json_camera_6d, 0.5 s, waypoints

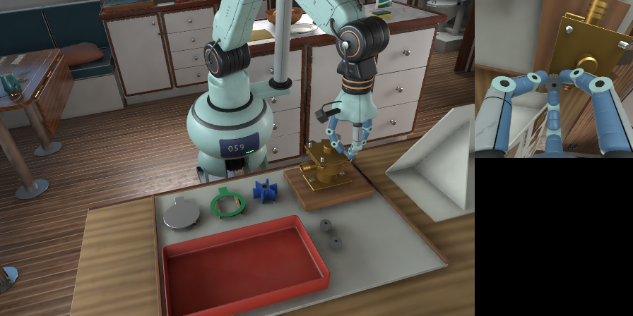R 260 -21 799, 9 82 57, 4 -57 82, 19, tips 0 -17 146, 15 8 146, -15 9 146. Base. Camera 593, -8 -82 -56
{"arm": {"position": [0.260, -0.021, 0.799], "rotation": [-0.995, 0.051, 0.081, 0.037, -0.573, 0.818], "gripper": 0.019, "thumb": [0.000, -0.017, 0.146], "index": [0.015, 0.008, 0.146], "middle": [-0.015, 0.009, 0.146]}, "base": [0.000, 0.000, 0.000]}

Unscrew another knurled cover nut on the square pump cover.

{"arm": {"position": [0.261, -0.026, 0.796], "rotation": [-0.673, -0.367, 0.642, 0.734, -0.437, 0.519], "gripper": 0.027, "thumb": [0.000, -0.022, 0.146], "index": [0.019, 0.011, 0.146], "middle": [-0.019, 0.011, 0.146]}, "base": [0.000, 0.000, 0.000]}
